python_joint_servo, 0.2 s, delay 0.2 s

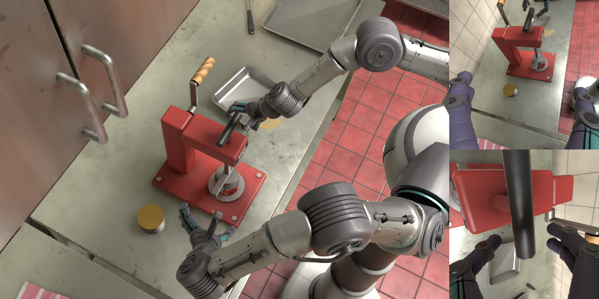R joints 112 -19 28 73 90 23 -84, 453 50 374, 58 15 -80, 80 8 59, 39, tips 0 -26 96, 8 25 97, -8 25 97. L joints 151 30 -42 88 49 -78 -63, 327 352 535, 42 -66 -63, -91 -29 -30, 83, tips 0 50 96, 8 -49 97, -8 -49 97. Torso joints 635. Camera 127 614 1403, 26 -41 -88, -83 -56 2
right.servo_j([1.952, -0.329, 0.484, 1.269, 1.563, 0.396, -1.461])
right.gripper.move(0.039)
right.move_thumb(0.000, -0.026, 0.096)
right.move_index(0.008, 0.025, 0.097)
right.move_middle(-0.008, 0.025, 0.097)
left.servo_j([2.639, 0.527, -0.732, 1.534, 0.856, -1.357, -1.104])
left.gripper.move(0.083)
left.move_thumb(0.000, 0.050, 0.096)
left.move_index(0.008, -0.049, 0.097)
left.move_middle(-0.008, -0.049, 0.097)
torso.move(0.635)

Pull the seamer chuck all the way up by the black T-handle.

right.servo_j([1.801, -0.289, 0.558, 1.102, 1.554, 0.466, -1.608])
right.gripper.move(0.021)
right.move_thumb(0.000, -0.018, 0.096)
right.move_index(0.008, 0.013, 0.097)
right.move_middle(-0.008, 0.013, 0.097)
left.servo_j([2.643, 0.524, -0.734, 1.532, 0.856, -1.361, -1.100])
torso.move(0.633)
